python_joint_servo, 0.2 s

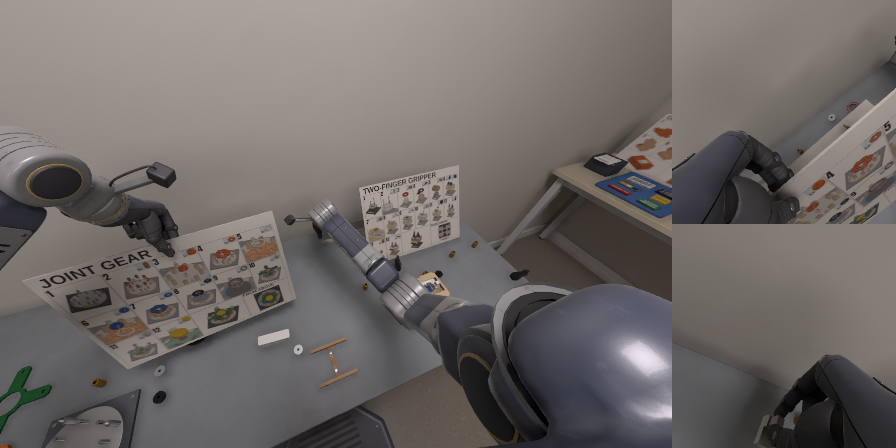R joints 10 42 -33 59 1 -64 36, 661 -163 89, 1 0 -100, 97 -24 1, 0, tips 15 36 124, 16 55 125, 7 44 64, -10 41 58, -22 41 52. L joints 46 87 -64 100 73 -101 47, 487 192 365, -23 0 -97, -97 1 23, 0, tips 16 -39 123, 24 -52 124, 8 -50 125, -11 -43 56, -22 -42 51. Torso joints 663. Base. Head -20 46. Camera 111 -26 725, 65 -24 -72, -34 -94 0
right.servo_j([0.172, 0.732, -0.584, 1.035, 0.011, -1.122, 0.630])
right.gripper.move(0.000)
right.move_thumb(0.015, 0.036, 0.124)
right.move_index(0.016, 0.055, 0.125)
right.move_middle(0.007, 0.044, 0.064)
right.move_ring(-0.010, 0.041, 0.058)
right.move_little(-0.022, 0.041, 0.052)
left.servo_j([0.798, 1.527, -1.108, 1.742, 1.267, -1.758, 0.824])
left.gripper.move(0.000)
left.move_thumb(0.016, -0.039, 0.123)
left.move_index(0.024, -0.052, 0.124)
left.move_middle(0.008, -0.050, 0.125)
left.move_ring(-0.011, -0.043, 0.056)
left.move_little(-0.022, -0.042, 0.051)
torso.move(0.663)
base.move(0.000, 0.000, 0.000)
head.move(-0.350, 0.800)

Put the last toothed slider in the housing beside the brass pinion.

right.servo_j([0.296, 0.629, -0.609, 1.282, 0.015, -1.242, 0.556])
right.move_thumb(0.016, 0.043, 0.122)
right.move_index(0.017, 0.050, 0.123)
right.move_middle(0.007, 0.044, 0.065)
right.move_ring(-0.010, 0.042, 0.058)
right.move_little(-0.021, 0.041, 0.053)
left.move_thumb(0.017, -0.063, 0.113)
left.move_index(0.021, -0.042, 0.120)
left.move_middle(0.004, -0.037, 0.116)
left.move_ring(-0.010, -0.043, 0.056)
left.move_little(-0.021, -0.041, 0.051)
